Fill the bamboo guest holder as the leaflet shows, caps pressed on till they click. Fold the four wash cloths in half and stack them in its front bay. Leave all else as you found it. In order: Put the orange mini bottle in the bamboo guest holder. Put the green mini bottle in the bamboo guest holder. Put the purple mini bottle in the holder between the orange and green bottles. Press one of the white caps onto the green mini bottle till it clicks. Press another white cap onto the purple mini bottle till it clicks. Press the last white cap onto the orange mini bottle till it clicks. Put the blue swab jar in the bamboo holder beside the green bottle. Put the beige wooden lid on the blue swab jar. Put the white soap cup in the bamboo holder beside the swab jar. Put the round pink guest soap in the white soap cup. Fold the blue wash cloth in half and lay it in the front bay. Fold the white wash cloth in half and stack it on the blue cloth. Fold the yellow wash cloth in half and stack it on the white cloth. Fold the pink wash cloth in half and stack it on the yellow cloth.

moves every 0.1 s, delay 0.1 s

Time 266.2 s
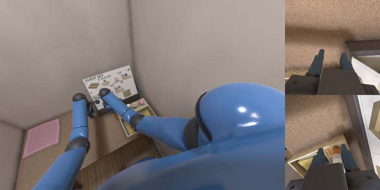C551 R435689360500600500473500596044e495632308 L395689350500600500474500596042e424630275

R500500500
hold
hold
hold
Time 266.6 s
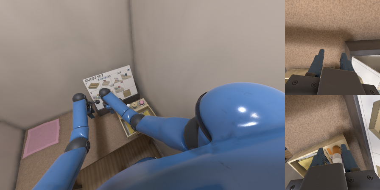C551 R435689360500600500474500596044e495632308 L395689350500600501473499596042e424630274

hold
B502504502
B506511504
B510519507
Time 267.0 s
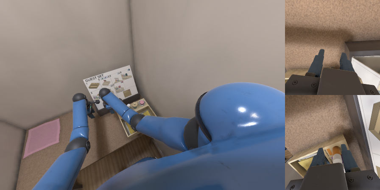C551 R434689360500600500474500596044e493632308 L394689350500600501473499596042e422630275

B514526510
B518533513
B521539515
B523544517
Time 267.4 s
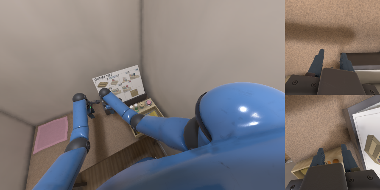C551 R435689360500600500473500596044e495632308 L395689349500600501473499596042e424630274

B525547519
B527550520
B529553521
B529555522
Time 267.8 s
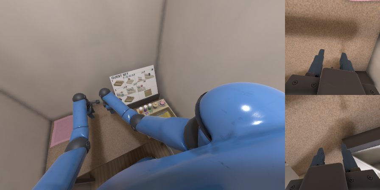C551 R434689360500600500473500596044e498632308 L395689350500600501473499596042e427630275

B529555522
B528553521
B527551520
B525548519
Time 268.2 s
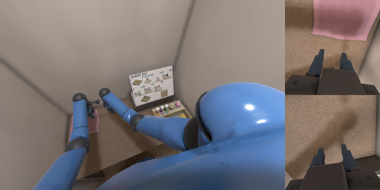C551 R435689360500600500473500596044e496632308 L395689349500600501473500596042e425630274

B523543517
B520538515
B518532513
B514525510
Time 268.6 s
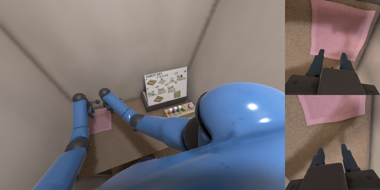C551 R435689361500600500473500596044e496632308 L395689350500600501473499596042e425630275

B510518507
B506511504
hold
hold
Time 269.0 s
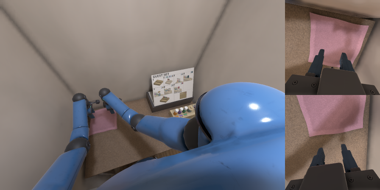C551 R435689361501600500473500596044e497632308 L396689350501600501473500596042e425630275

hold
hold
hold
hold
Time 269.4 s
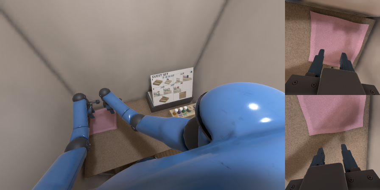C551 R434689360500600500474500596044e494632308 L395689350500600501473499596042e423630274

R499501500 L499501500
R501504500e500505500 L501504500e500505500
R502511500e500512500 L502510500e500512500
R501518500e500518500 L501518500e500518500
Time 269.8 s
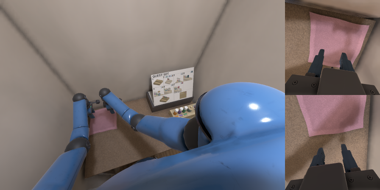C551 R435689361500600500473500596044e495631308 L395689350500600501473499596042e424629275

R500523500e500520500 L500523500e500520500
R499524500e500520500 L499525500e500520500
R499522500e500520500 L499522500e500520500
R499520499e500520500 L500520499e500520500
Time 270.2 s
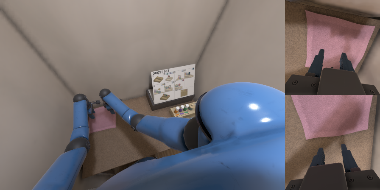C551 R435691360500600500473500596044e495632308 L395691350500600501473500596042e424630274

R500519499e500520500 L501519499e500520500
R501518500e500520500 L501518500e500520500
R501519500e500521500 L500519500e500520500
R500520500e500520500 L500520500e500520500
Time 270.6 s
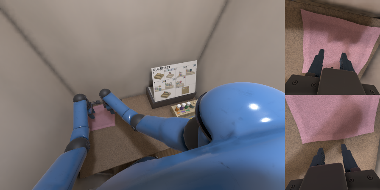C551 R435690361500600500473500596044e495632308 L395691350500600501473499596042e424630275

R500519500e500520500 L500520500e500520500
R500517500e500520500 L500518500e500520500
R500514500e500520500 L500513499e500520500
R500507500e500513500 L500506499e500514500
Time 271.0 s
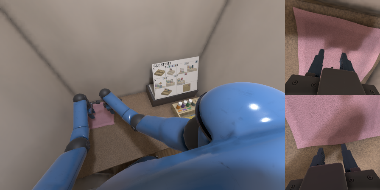C551 R435690360500600500473500596044e495631308 L395690350500600501473500596042e424629275

hold
hold
hold
hold
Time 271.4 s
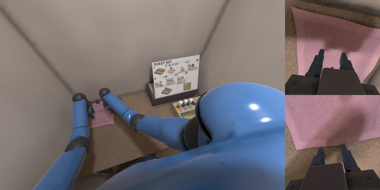C551 R435688361500600500473500596044e495632308 L395689350500600501473499596042e424630275

R500501499 L500501500
R497502500 L497501501
R494502500 L493501501
R489502500 L488502501
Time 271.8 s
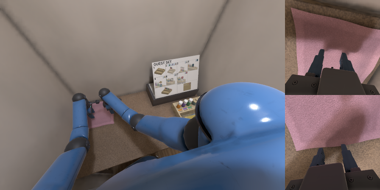C551 R434689361500600500474500596044e494632308 L394689350500600501473499596042e424629275

R485503501 L485504502
R483504501 L484504503
R484504501500499500500 L484504502
R486504501 L485504502
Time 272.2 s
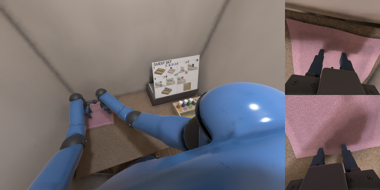C551 R427691361500600500473500596044e490627310 L388691351500600500473500596042e420626277

R489505501 L489504502
R494505500 L494504501500499500500
R499505500 L498505500
L500503500500500501500
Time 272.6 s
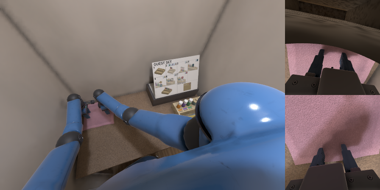C551 R423693361500600500473500596044e485621312 L383693351500600500473500596042e417622279

hold
hold
hold
hold
R499504500 L500504500
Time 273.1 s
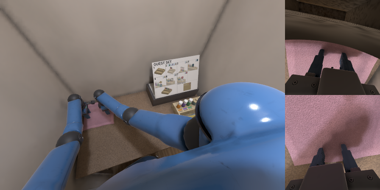C551 R423694361500600500473500596044e485621312 L383694351500600500473500596042e417622280

R499507500 L500507500500500499500
R500505500500500501500 L500505500
R500501501
R500500500500500500497
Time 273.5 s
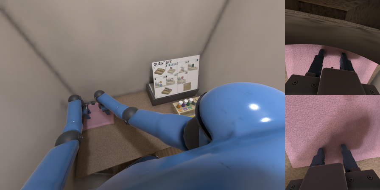C551 R423696361499600500473500596044e485621313 L383696351501600500473500596042e416621280

R500500500500500500509
hold
hold
hold
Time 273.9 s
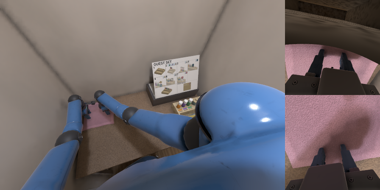C551 R423696361500600500473500596042e485621313 L383696351501600500473500596042e416621280

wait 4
L500501500
hold
hold
hold
R500501500 L500502501
R500503500
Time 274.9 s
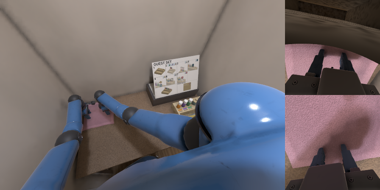C551 R423696361499600500473500596043e485621313 L383696351501600500473500596042e416620281

R500504500 L500503500
R500505500
hold
L500504501
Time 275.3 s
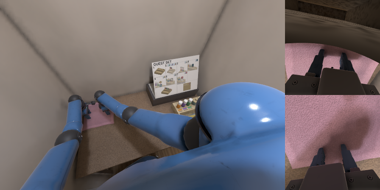C551 R423696362499600500473500596043e484620314 L383696352500600500473500596042e416620281

L500505501
hold
hold
hold
hold
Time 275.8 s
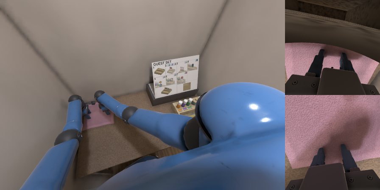C551 R423696362499600500473500596043e484620314 L383696352500600500473500596042e416619282

R500505500500500500495 L500505500500500500496
hold
hold
hold
hold
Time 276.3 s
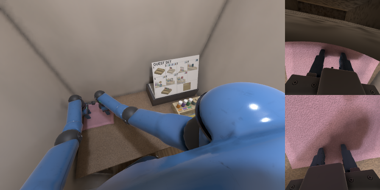C551 R423696362499600500473499596043e484620314 L383696352500600500473500596039e416620282

hold
R500505501500500499494 L500505501499500500494
hold
R500505501500500500494 L500505500500500499494
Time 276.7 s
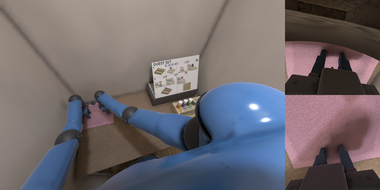C551 R423696362500600500473500596033e484620314 L383696352500600500473500596034e416619282

hold
R500506500499500500495 L500506500500500500495
hold
R501505500500500500493 L500505500499500500494
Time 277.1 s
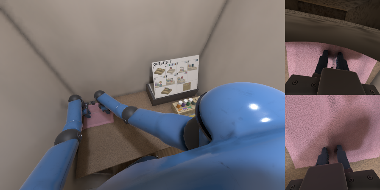C551 R423696362499600500473500596024e483619314 L383696352500600500473500596024e415619282

L500506500
R501506500500500499496 L500506500500500499495
hold
R500506501500500500492 L500506499500500500493
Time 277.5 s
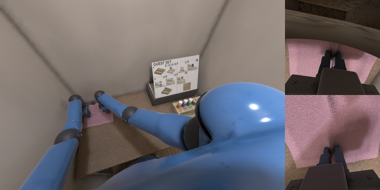C551 R423696362499600500473500596015e484620314 L383696352500600500472500596015e415619282

R500505501500500500492 L500506499499500500493
R501505500
R501506500
hold
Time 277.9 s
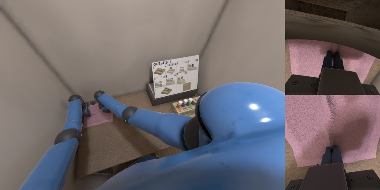C551 R422696362499600500472499596006e484620314 L383696352500600500472500596007e415619282

hold
R501505500
hold
hold
hold
hold
R501506500
hold
R501505500
hold
hold
hold
hold
R501506500
hold
R501505500
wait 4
R501506500
hold
R501505500
hold
hold
hold
R501506500
hold
hold
R501505500
hold
hold
hold
R501506500
hold
hold
R501505500
hold
hold
R501506500
hold
hold
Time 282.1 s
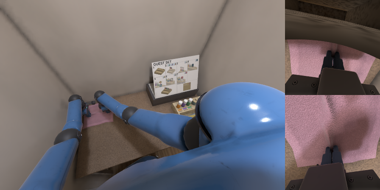C551 R422696362499600501472499596006e484620314 L383696352500600500472500596007e415619282

R501505500
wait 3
R501506500
hold
hold
R501502501499500499500 L500502498
R501498501 L501498497
R501494501 L501495497500501500500
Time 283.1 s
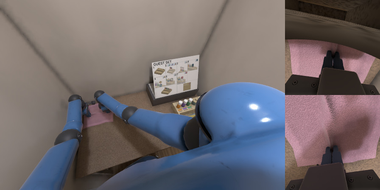C551 R423696362499600500472500596006e484620313 L383696352500600500472500596007e416619282

R502491501500501499500 L501491497500501500495
R502491501 L501491497500500500500
R501493500 L500493498
R501497500
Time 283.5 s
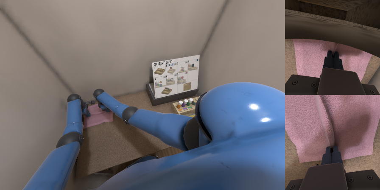C551 R423693362500600500473500596006e485620313 L384693351501600500473500596004e417623279

hold
hold
hold
hold
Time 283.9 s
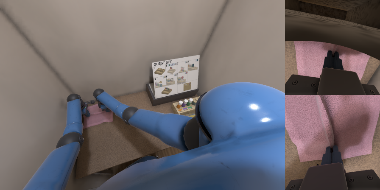C551 R423692362500600499473501596006e485621313 L384692350501600500473500596004e417623279

hold
R501498500 L500498499
R500493500e499491501 L500493500e501494500
R500486500e498482501 L500486500e500485500
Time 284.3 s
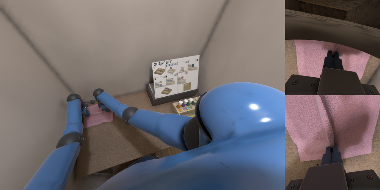C551 R423692362500600499473501596006e485621313 L384692350501600500473500596004e417623279

R501479500e499478501 L499479500e500480500
R502475499e500480500 L500475499e500480499
R501474500e500480500 L500474499e501480499
R501476500e500479500 L500476500e500480500
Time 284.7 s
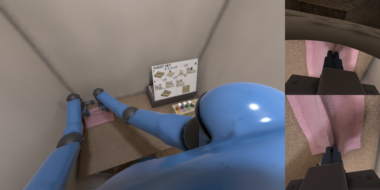C551 R423691362500600499473501596006e485622313 L384691350501600500473500596004e417624278

R501479500e499479501 L499479500e500480500
R501481500e499479501 L499481500e500480500
R500481500e499479501 L500480500e500480500
R501480500e499479501 L500479500e500480500
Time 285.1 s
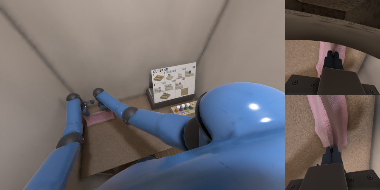C551 R423691362500600499473501596006e485622313 L384691350501600500473500596004e417624278

R501479499e500479500 L500479499e500480499
R501479499e499478500 L500480499e500480500
R501483500e499477501 L500483499e500479500
R500490500e498482501 L499490500e500484501
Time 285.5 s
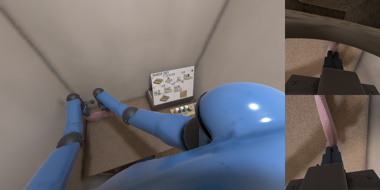C551 R423691362500600499473501596006e485622313 L384691350501600500473500596004e417624278

hold
hold
hold
R501499500
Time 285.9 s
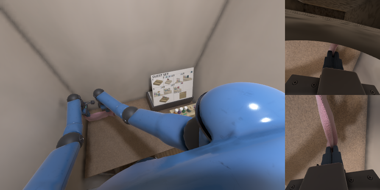C551 R423692362500600499473501596006e485620313 L384693350501600500473500596004e417623279

hold
hold
hold
hold
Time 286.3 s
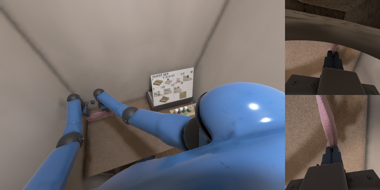C551 R423692362500600499473501596006e485621313 L384692351501600500473500596004e417623279

hold
hold
R504499495500499499500 L503499493
R508499488 L508499486500499501500
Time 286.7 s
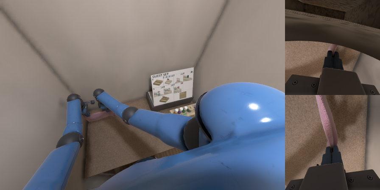C551 R424692361501600499473501596006e486622312 L384692349501600500473500596004e418624277

R512500480500498500500 L513500477500497501500
R516500474500497500500 L516499470500497500500
R517500471500497500500 L518500467500497500500
R517500471500497500500 L518500467500497500500
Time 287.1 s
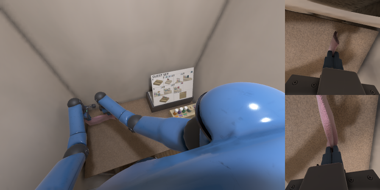C551 R429692352500600499469501595006e491631306 L390692340500600500470500595004e422634269

R517500472500497500500 L518500467499497500500
R517501472500497499500 L518501468499497500500
R516501472500497499500 L518501468500497500500
R516500472500497499500 L518500467500497500500
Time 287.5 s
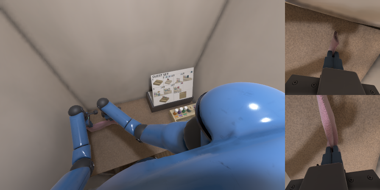C551 R436692340500600500465500594006e501641296 L398692326500600500466500594004e429644255

R517500471500497500500 L518500467499497500500
R517500472499497500500 L518500467499496500500
R517500472499497499500 L518500467500496500500
R516500472500497499500 L518501467500497500500
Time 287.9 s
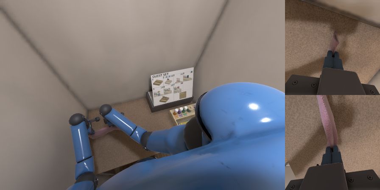C551 R444692326500600500460501592006e511649286 L407692310500600501461499592004e437652238

R516501472500497500500 L518501468499497500500
R516500473500497500500 L517500468499497500500
R517500473500497500500 L518500467500497500500
R517500472500497499500 L518500467500497501500
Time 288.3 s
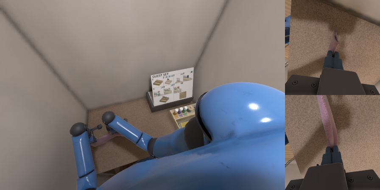C551 R451692315500600500457500590006e518652280 L413693298500600500458500591004e442654227

R516501472500497499500 L518500467499496501500
R516501473500497500500 L517500468499496500500
R515500475 L515500471500497500500
R513500479499498499500 L513500475500498500500
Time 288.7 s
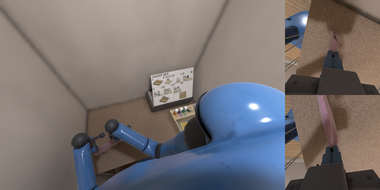C551 R458693303500600500453500588006e528654274 L421693284500600500453499588004e448655213

R510501484499498499500 L510500481499498500500
R506501489 L507500487
R503500495500499500500 L503501493
hold
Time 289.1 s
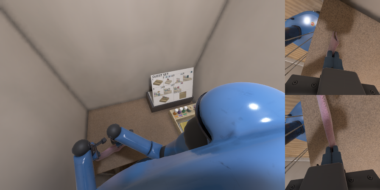C551 R461693296500600500451500587006e534655271 L425693277500600500451500587004e451654204

L500500499
hold
hold
hold
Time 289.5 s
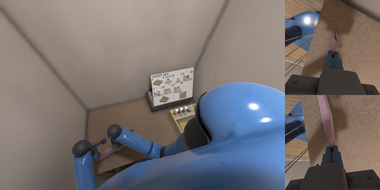C551 R461693296500600500451500587006e534655271 L425693276500600500451500587004e451654203

hold
hold
hold
hold
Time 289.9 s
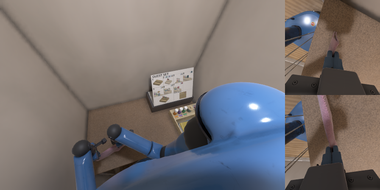C551 R461693296500600500451500587006e534655271 L425693276500600500451500587004e451654203

B499498499
B497495498
B495490496
B492485494
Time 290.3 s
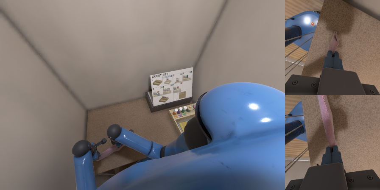C551 R462693296500600500451500587006e535655271 L426693276500600500451500587004e451654203

B489480492
B486475491
B484471489
B481468487
